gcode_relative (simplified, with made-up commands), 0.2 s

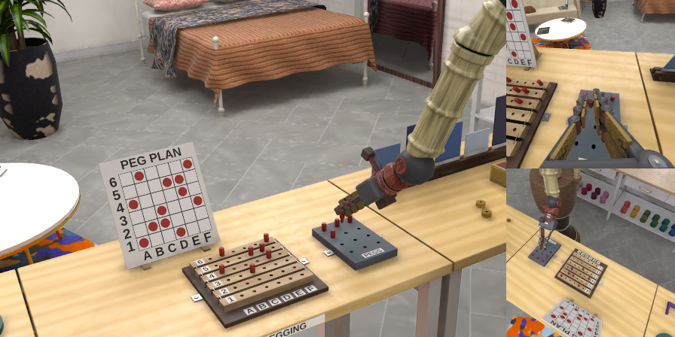R 599 225 104, 75 2 -66, 2 -100 -1, 11. Camera -403 1189 851, 75 -52 -41, -59 -81 -5

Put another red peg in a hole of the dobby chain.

G91 G1 X-3.4 Y41.4 Z8.0 A-0.4 B-0.1 C2.6 S0.0
